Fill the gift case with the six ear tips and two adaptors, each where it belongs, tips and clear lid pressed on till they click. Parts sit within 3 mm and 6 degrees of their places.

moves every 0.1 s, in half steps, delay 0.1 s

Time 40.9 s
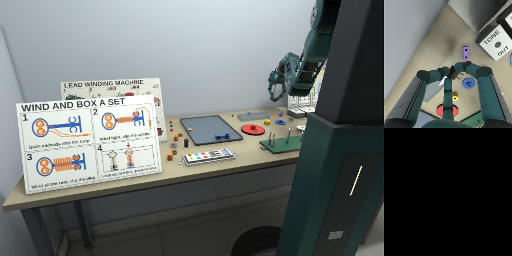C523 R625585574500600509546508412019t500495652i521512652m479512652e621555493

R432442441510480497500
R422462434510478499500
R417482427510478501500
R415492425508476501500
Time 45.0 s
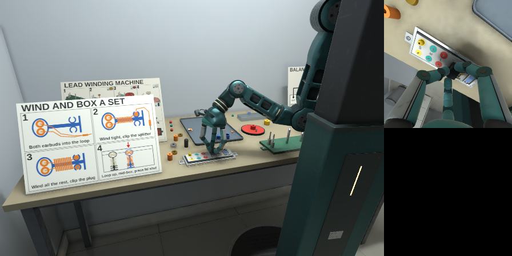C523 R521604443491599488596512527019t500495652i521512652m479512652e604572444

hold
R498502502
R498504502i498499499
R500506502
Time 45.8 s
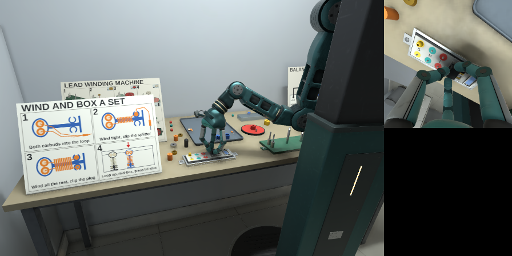C523 R521606444491599488596512527019t500495652i521512652m479512652e604572444

R500500504502502498500
R498502502509502493500
R498504498513500489500
R496506496515498487500
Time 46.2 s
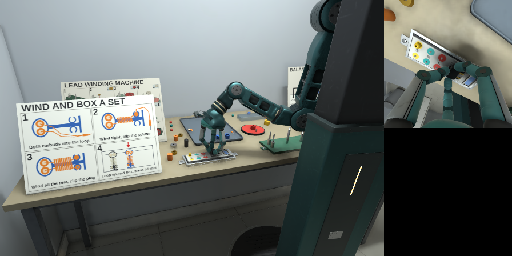C523 R521606444494599492596508526019t500495652i521512652m479512652e603572444

R496506496515500489500i498500500
Ri499500500m501500500
R500500500504500498500t500499500i501500500m499500500
Rt500498500i501501500m499501500
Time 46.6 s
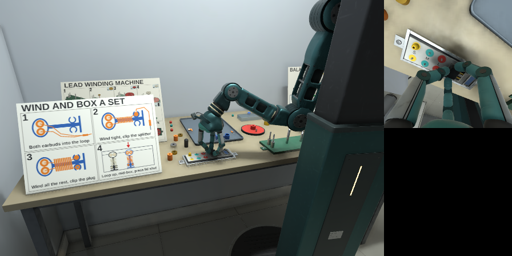C523 R520607444500600500596500527020t500495652i522512652m479512652e600572444

Rt500497500i502501500m498501500
Rt500497500i503502500m497501500
Rt500492500i505503500m495503500
Rt500482500i510506500m490506500
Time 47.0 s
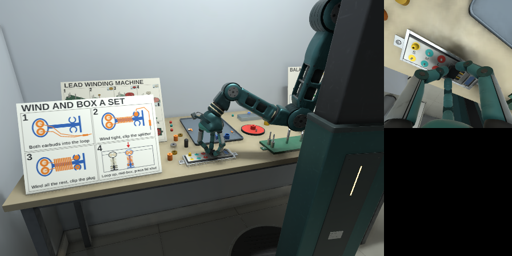C523 R520607444500600500596500527025t500492652i524514652m477514652e599572444

Rt500480500i508504500m492505500
Ri504502500m495503500
Ri499500500m500500501
Ri497498500m503498500
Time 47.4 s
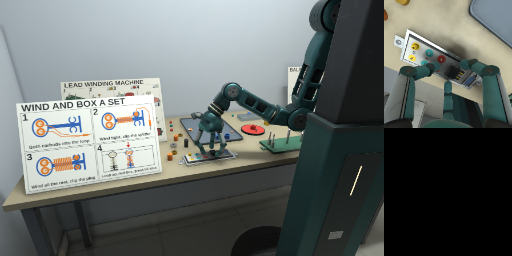C523 R520607444500600500596500527051t500471652i531518652m468518652e599572444

Rt500500501i496498500m504498500
Rt500500501i496498500m504498500
Ri496498500m504498500
R500498500t500502500i498499500m502499500
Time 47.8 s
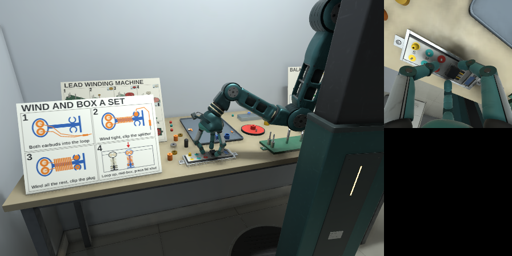C523 R520607444500600500596500527045t500471653i527516652m472516652e600572444

R500488500t500505500i495497500m506497500
R498472502t500505500i491495500m509495500
R495448508501504506500t500505500m509495500
R490430521505506513500t500505500i496498500m504497500
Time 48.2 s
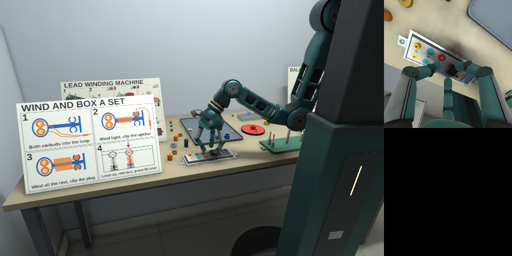C523 R520601445498600501596501526030t500476653i520511652m480511653e598572444

R479432544510510519500t500502499i499499499m502499499
R469446567512512525500t500503499i497499499m503499499
R462468581513514529500t500501500i499499500m501499500
R462484583513516531500t500502500i498499500m502499500
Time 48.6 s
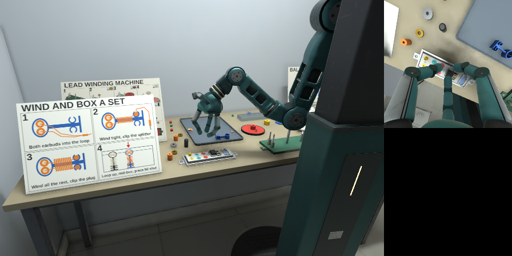C523 R514590457481598509597517519023t500480652i517510652m483510652e597571445

R464496579513516531500
R464502575511514533500t500501500m500500501
R462508575511514533500t500501499i498499499m502499499
R462512577511514533500t500500501i500500501m499500500
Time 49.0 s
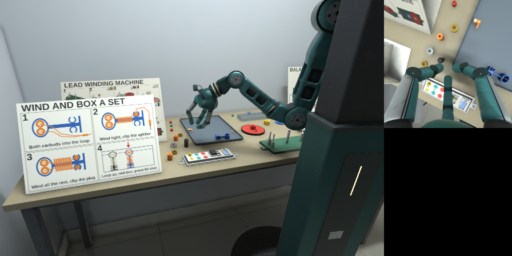C523 R505590474461590519592537511021t500481652i516509652m484509652e601572446

R462516577509512535500
R462522579509512535500
R460530580509512535500
R460536580507510533500
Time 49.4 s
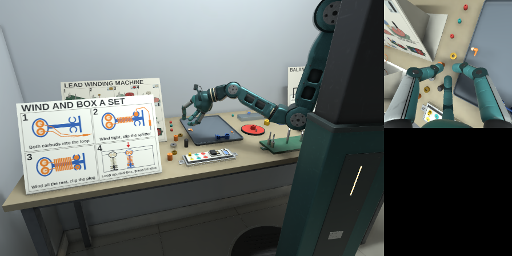C523 R496593491443577528581558506022t500481653i516509653m483510652e602572447

R467538569504508524500
R477532554502508516500
R487522533503504510500
R492510517
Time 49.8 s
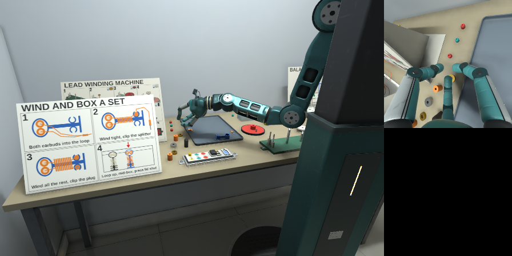C523 R491599502435569533574568503022t500481653i516509653m483510652e599571450

R497504506
hold
R500500500500502500500
hold
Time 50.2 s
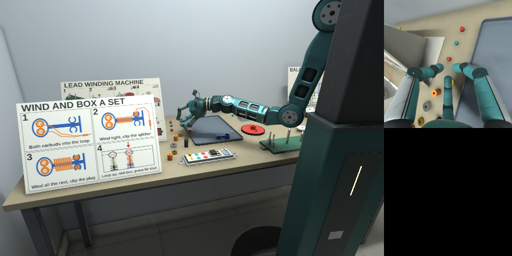C523 R491600504434568534573569504022t500481653i516509653m483510652e598571450

hold
hold
R490502503497498494500
R481504508491498485500
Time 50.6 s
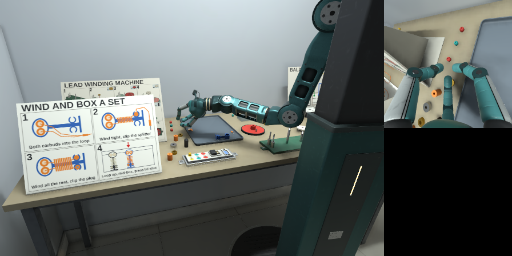C523 R491600503435568533573568503022t500481653i516509653m483510652e598571450

R473502513486498477500
R473504513483500470500
R475504514483500468500
R477506514483500468500
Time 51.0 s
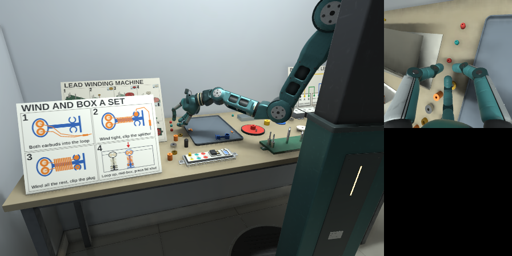C523 R485601506450583524585552497022t500481653i516509653m483510652e585567458

R477506512481500470500
R477508512481500470500
R477510512483500468500
R479512512483500468500
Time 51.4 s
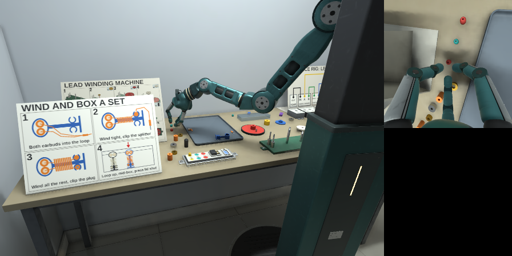C523 R481604508470595512595531492022t500481653i516509653m483510652e571559466

R479516510483498470500
R481522508483498470500
R487530507488500477500
R492536503491500485500
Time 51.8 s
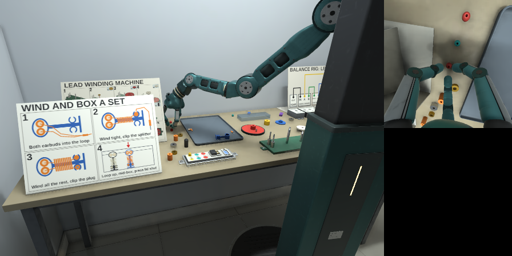C523 R477607510489599501599511490022t500481653i516509653m483510652e560550473

R498530500
R500514500
hold
R502502500
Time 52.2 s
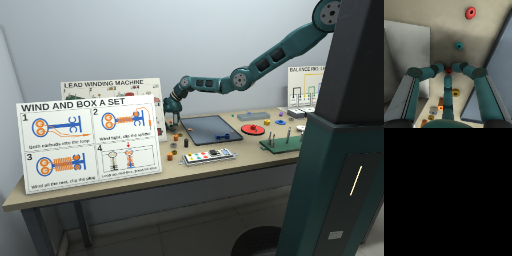C523 R477613510493600499599507490022t500481653i516509653m483510652e554543476

hold
Rt500504500i497498500m502499501
Rt500506500i495497500m504498501
Rt500506499m504498500
Rt500506500i495497500m505497500
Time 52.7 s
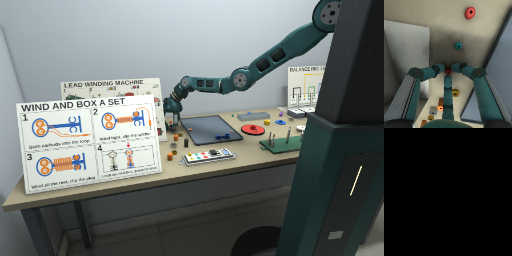C523 R477613510493600499599507490015t500485653i513508653m485509653e554543476

Rt500506500i495497500m505497500
Rt500501499i498499499m502499499
Rt500501498i497498498m503498498
Rm503498497
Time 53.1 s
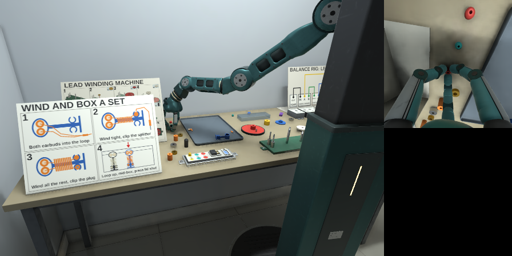C523 R477612510493600499599507490011t500487653i511506653m487508654e554543476

Rt500502499
hold
hold
R500496500
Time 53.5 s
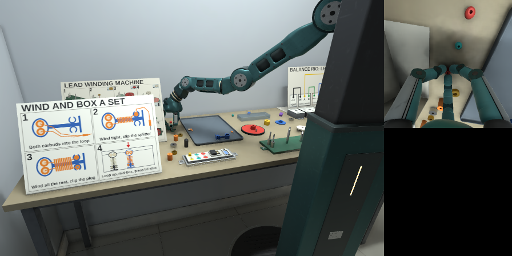C523 R477613510493600499599507490010t500487652i511506653m487507652e554543476

R502490500
R508488501
R514490501
R518494502
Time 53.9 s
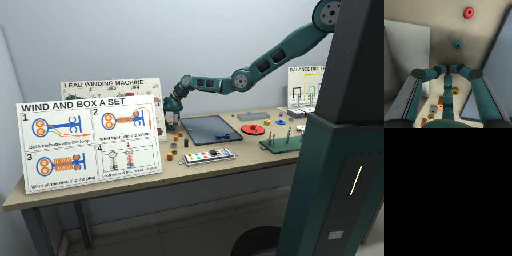C523 R478611510493600499599507490010t500487653i511506653m487507652e556544476

R520498502
R518504502
R514510503
R508510503
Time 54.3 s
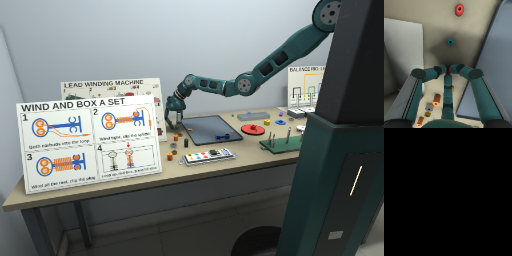C523 R482611510493600499599507490010t500487653i511506653m487507652e560548475

R504508500
hold
R500502500i498499499m502499499
Rt500501500i499500500m501500500
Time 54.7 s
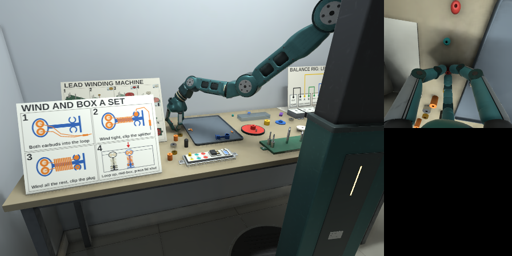C523 R483612511493600499599507490010t500487653i511506653m487507652e560549475

Rt500499500i501500500m499500500
Rt500498500i501501500m499501500
Rt500497500i502501500m498501500
Rt500497500i502501500m498501500
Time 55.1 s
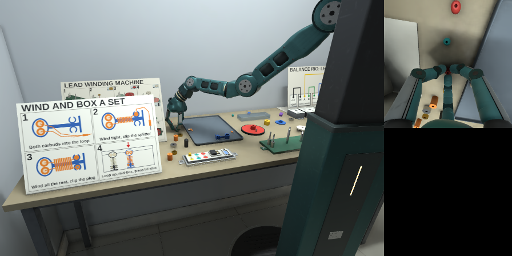C523 R483613511493600499599507490013t500486653i512507653m486508653e560548475

Rt500496500i504502500m497502500
Rm499501500
hold
hold
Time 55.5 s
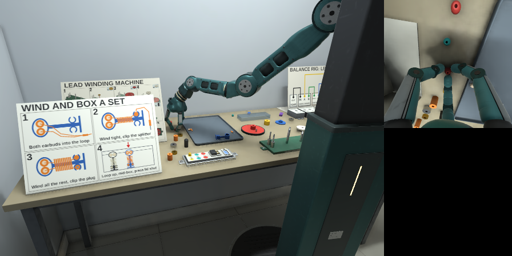C523 R483613511493600499599507490020t500482653i515509653m484509653e560548475

R500500500500500498500
R498502500501500492500
R498502500501500486500
hold
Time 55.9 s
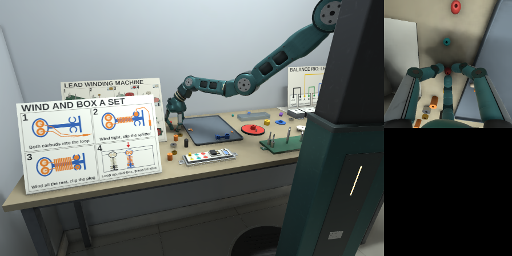C523 R482613511498600499599502490020t500481653i515509653m484509653e557546475

R500500498500500496500
hold
R500500500t500503500i497498500m503498500
Rt500506500i495497500m505497500
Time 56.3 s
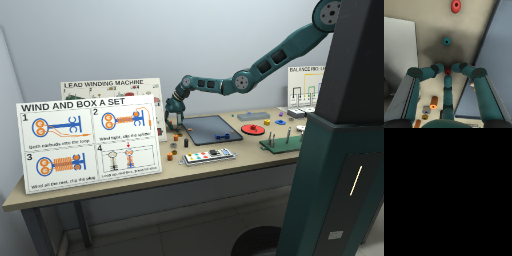C523 R483613511500600500599500490020t500482653i515509653m484509653e556545475

hold
Rt500506500i495497500m505497500
Rt500501499i498499499m502499499
Rt500502498i497498498m503498498
hold
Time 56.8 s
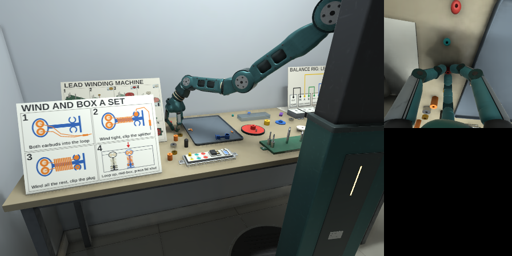C523 R482613511500600500599500490011t500486653i512507653m488507653e556545476

hold
hold
R500486500
R500470498
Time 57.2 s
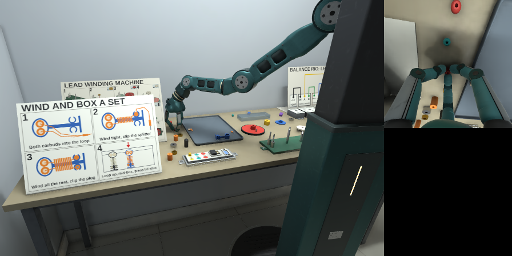C523 R482613511500600500599500490011t500486652i511507653m488507653e556545476

R502444496505494509500
R507426491510486517500
R512420479514482523500
R520426466514480525500
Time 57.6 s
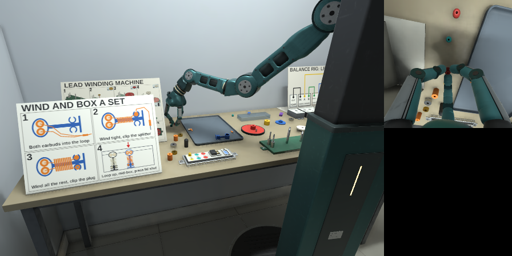C523 R483600509491600504600509496011t500486652i511507653m488507653e563553471

R525442454516478526500
R528458444516478526500
R530472437516478526500
R533480433516476524500
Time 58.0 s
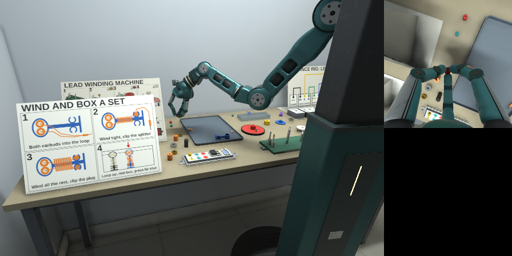C523 R487589501474596512596525511011t500486652i511507653m488507653e573561465

R537488429516474522500
R538494425514472520500
R540500418513468511500
R541500412510466503500
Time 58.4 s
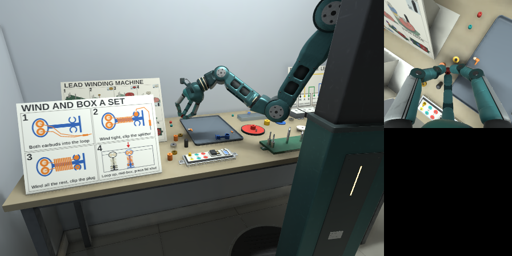C523 R495586484454587516586538535011t500486652i511507653m488507653e591570452

R539500413505466492500
R536500419502468482500
R534500425500470476500
R531502431499474472500
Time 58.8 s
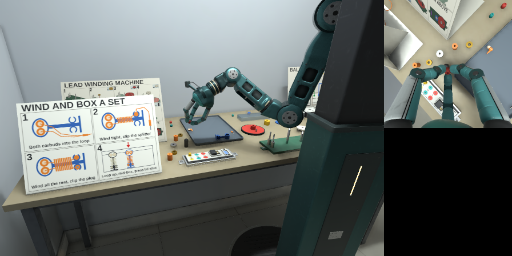C523 R503586466457590509577531556011t500486652i511507653m488507653e595571449

R529504433497476470500
R529506433497476468500
R529512433497476468500
R529524433497476470500
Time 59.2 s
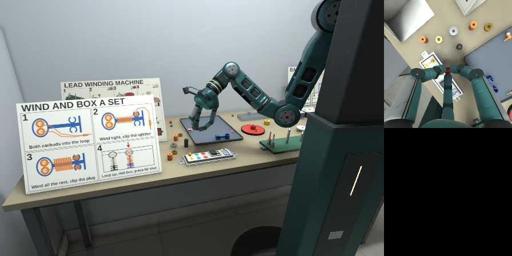C523 R509587454474596503572517567011t500486652i511507653m488507653e590570448

R526544436497476470500
R523562446499478472500
R513566467500484480500
R505560486499490488500
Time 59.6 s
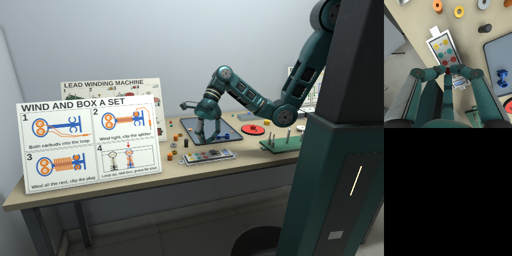C523 R515596440495600500562503579011t500486652i511507653m488507653e587569446

R500542496
R500522500
hold
hold
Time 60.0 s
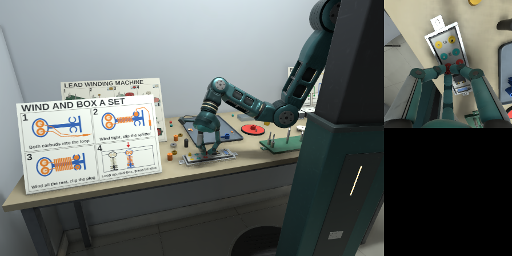C523 R516605438500600499558500581011t500486652i511507653m488507653e588569446

R500500500
hold
hold
R502502500502500500500
R502504502
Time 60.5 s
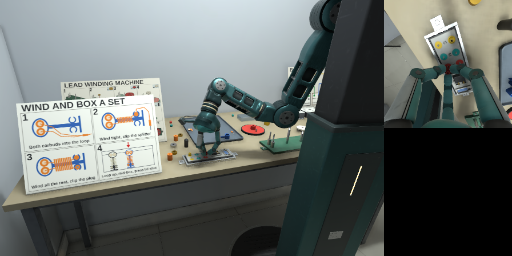C523 R516605438500600499558500581011t500486652i511507653m488507653e588569446

R500506502
Rt500502500m503497498
R500504500
R500504500
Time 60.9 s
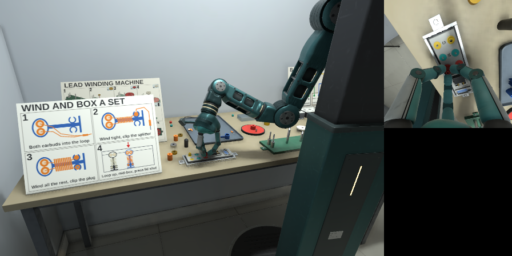C523 R516606439500600500558500581011t500486653i511507653m488507652e588570446

R500504500
R500504500
hold
hold
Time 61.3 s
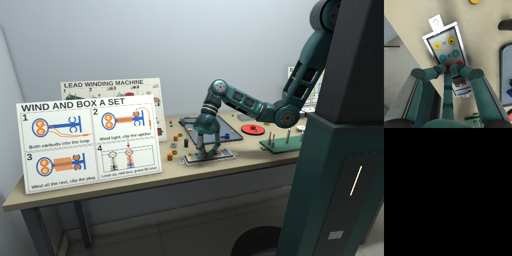C523 R516607439500600500558500581011t500486653i511507653m488507652e588570446

hold
Rt500505497i493496496m507495496
Rt500510495i487492492m512492493
R502502498t500514493i482489489m517489489
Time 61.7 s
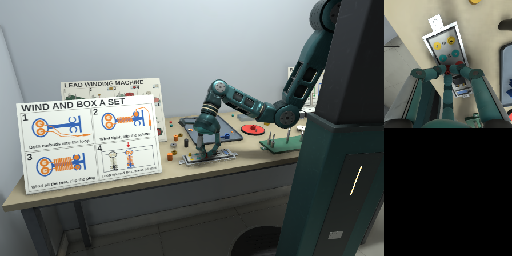C523 R516607439500600500558500581010t500487652i511506652m488507652e588570446

R502506498i483490489m517489489
R500508500m518489489
R500510500m518489489
R500514500m518489489
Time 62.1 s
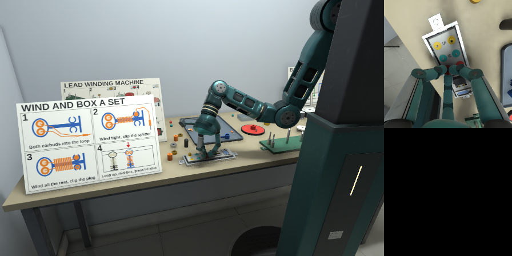C523 R516608439500600500558500581008t500488652i509505651m488507652e589570445

R500516500
R502516500
R502516500i485491491m518488489
R502514500m518488489
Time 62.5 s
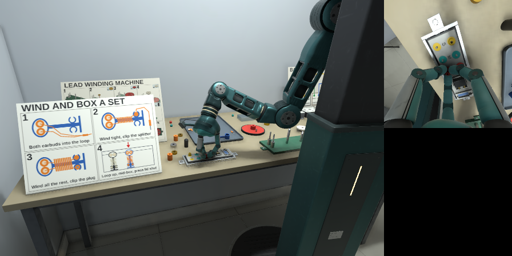C523 R516609439500600500558500581008t500488652i509505651m488507652e589570445

Rm518488489
Rm517488489
Rm517488489
R502512500m517488489
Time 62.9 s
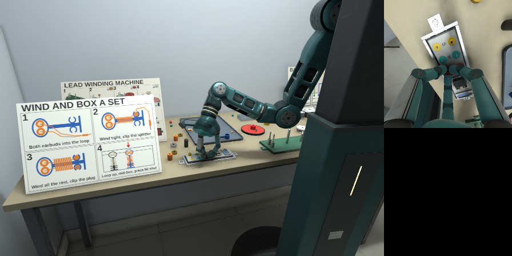C523 R516609439500600500558500581008t500488652i510506651m488507652e589570445

R502506500i485492491m517489490
R502500500t500509496i489494494m513491493
Rt500503499i496498498m505497498
Rt500499500i501500500m500500499
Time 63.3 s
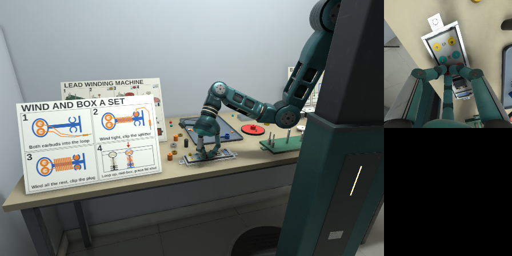C523 R516609439500600500558500581009t500488652i510506652m488507652e589570445

Ri501501500m499500500
Rt500498499i501501499m499501499
Ri501501500m498501500
R500500500t500498500i501501500
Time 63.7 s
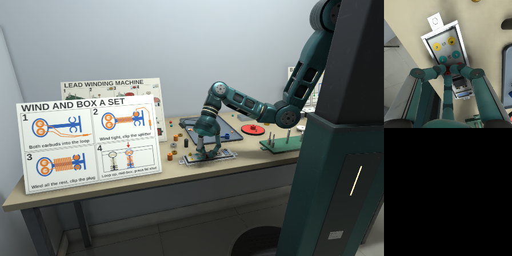C523 R516609439500600500558500581013t500485652i512507651m486508652e589570445

Rt500499500
R500496500
R500484500
R498472498
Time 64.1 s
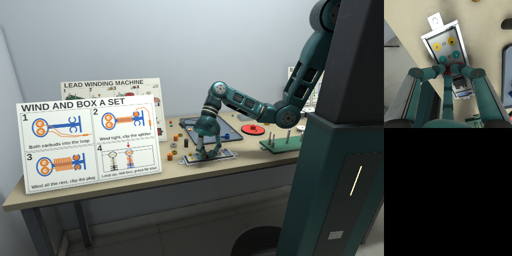C523 R516608439500600500558500581015t500485652i513507652m486508652e589570445

R498478498t500499500i501501500
R500492500
Rt500499501i502501501
Rt500501501i499499501m502499501
Rt500504501i497498501m504498501
